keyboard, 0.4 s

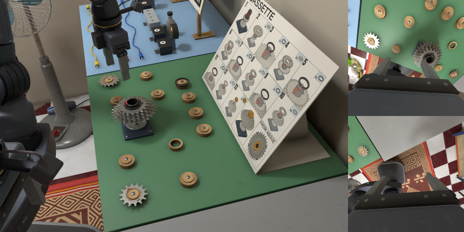R -235 419 269, 0 100 0, -10 0 -99, 110. L -186 519 827, 0 100 0, 55 -1 -84, 84. Base. Camera 665, -4 64 76, 100 7 0

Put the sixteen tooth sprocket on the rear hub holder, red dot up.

L> a39 f37 w80 q15
